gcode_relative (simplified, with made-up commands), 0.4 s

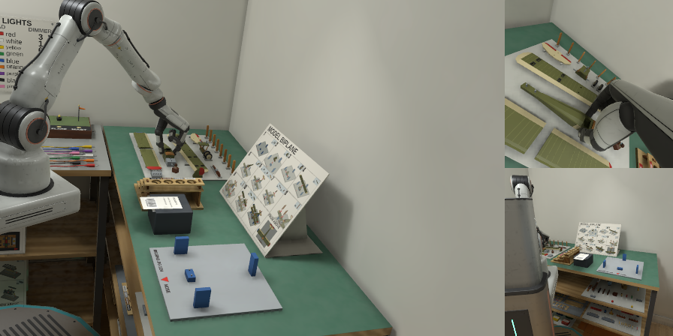R 700 99 43, -8 4 -100, 87 -49 -9, 13, tips 22 41 176, 22 91 178, 9 62 92, -14 58 81, -31 58 74. Base. Camera -599 -1291 793, 74 56 -38, 64 -75 16

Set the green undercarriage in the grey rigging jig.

G91 G1 X-12.0 Y6.9 Z-1.7 A0.0 B0.0 C0.0 S0.2
M100 (middle) 0.1 1.8 -1.8
M100 (ring) -0.2 1.5 -0.7
M100 (little) -0.6 1.1 -0.5
